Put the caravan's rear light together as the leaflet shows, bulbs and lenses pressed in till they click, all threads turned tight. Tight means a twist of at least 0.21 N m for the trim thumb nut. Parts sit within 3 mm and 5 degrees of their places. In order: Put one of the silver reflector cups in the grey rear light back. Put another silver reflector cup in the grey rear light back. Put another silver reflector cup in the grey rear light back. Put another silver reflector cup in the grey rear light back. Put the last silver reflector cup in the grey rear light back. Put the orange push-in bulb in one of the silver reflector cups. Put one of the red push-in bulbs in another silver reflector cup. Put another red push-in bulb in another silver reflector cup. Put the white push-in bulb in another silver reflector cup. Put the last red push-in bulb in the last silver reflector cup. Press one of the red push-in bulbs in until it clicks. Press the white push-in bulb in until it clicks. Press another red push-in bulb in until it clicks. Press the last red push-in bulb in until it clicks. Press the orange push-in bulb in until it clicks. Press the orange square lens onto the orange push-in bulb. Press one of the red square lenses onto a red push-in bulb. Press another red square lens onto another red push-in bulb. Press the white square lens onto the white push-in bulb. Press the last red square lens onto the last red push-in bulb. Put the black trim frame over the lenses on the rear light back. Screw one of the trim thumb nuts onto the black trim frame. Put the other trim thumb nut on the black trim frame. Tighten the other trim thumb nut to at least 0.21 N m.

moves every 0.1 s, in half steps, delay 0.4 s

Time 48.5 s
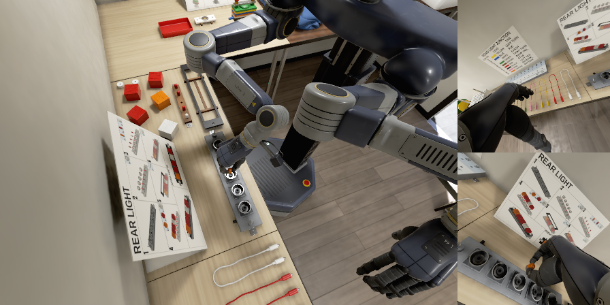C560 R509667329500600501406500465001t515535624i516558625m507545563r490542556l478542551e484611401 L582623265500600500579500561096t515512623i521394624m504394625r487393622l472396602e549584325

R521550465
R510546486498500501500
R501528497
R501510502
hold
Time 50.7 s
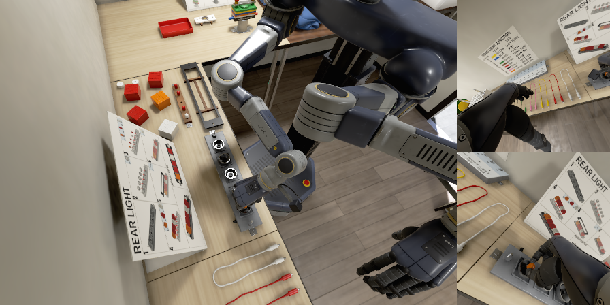C560 R521684307500600500406500465001t515535624i516558625m507545563r490542556l478542551e504620382 L582623265500600500579500561096t515512623i521394624m504394625r487393622l472396602e549584325

hold
R499500503t501510497i501491497r500501500
R499502503t500503499i500497499r500501500
R499502503t500499500i500501500r500499500
Rt500498500i500502500r500499500
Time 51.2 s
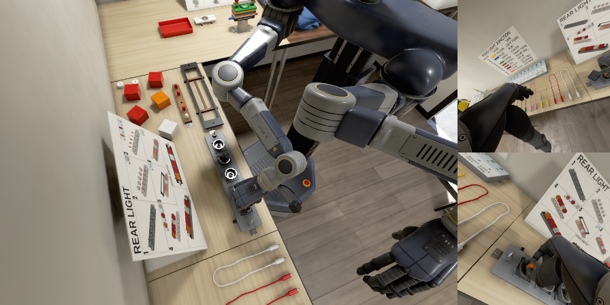C560 R521685307500600500406500465001t515535624i516558625m507545563r490542556l478542551e504621382 L582623265500600500579500561096t515512623i521394624m504394625r487393622l472396602e549584325

R501500504t500497500i499503500
Rt500497500i499504500
R500496504t500493500i500507500m500500502r500500503l501498503
R496482508i500506500m499499507r500499503l500499503
R492470518m499499505r500499507l501498505
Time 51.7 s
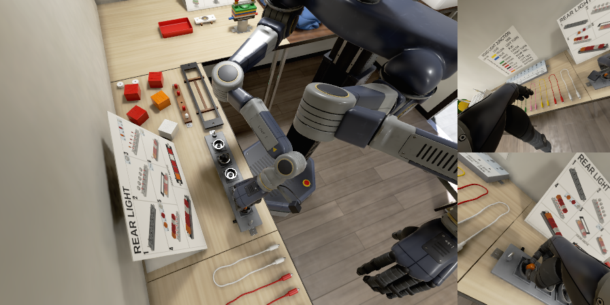C560 R521686307500600500406500465005t515532624i516560625m507545563r490542556l478542551e504621382 L582623265500600500579500561096t515512623i521394624m504394625r487393622l472396602e549584325

R477476547i500502500m500500503l500499503e458484530
R459490575t500503500i500498500m500500506r500499506l501499505e436488553
R448498591t500505500m500500505e428498571
R446500597t500503500i500498500m500500504r500500502e433502578
R446500597t500503499i500498499e439496582
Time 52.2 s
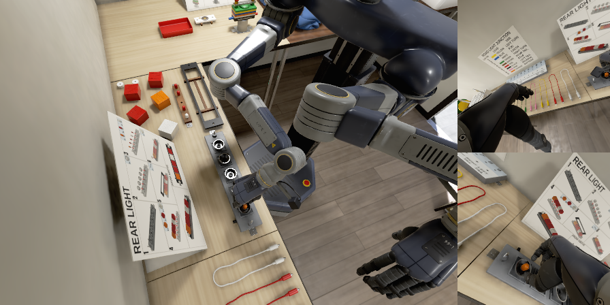C560 R520683309500600500406500465015t515525624i515568625m506544569r490541560l478540554e502620383 L582623265500600500579500561096t515512623i521394624m504394625r487393622l472396602e549584325

R447500594t501508498i501492498m500500498r500501498l500500499e443494589
R447498594t500501500i500499500m499500500r501500500l500499500e453498592
R448498596t500504499i500496499m500500499r500500499l500500499e458492599
R446500597t501508498i501492498m500500497r500500497l501500497e464486605
R446500597t499495501i499503501m500500501r500500501l500500501e474484608
